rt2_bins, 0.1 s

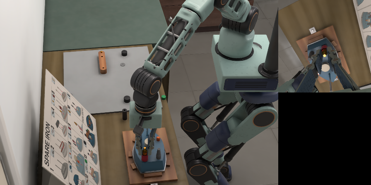R 388 463 896, 0 0 -100, 100 -1 0, 15. Base. Camera 419 1418 1988, -1 -75 -66, -100 1 1

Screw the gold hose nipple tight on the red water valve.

0 128 128 128 128 128 90 239 128 128 128
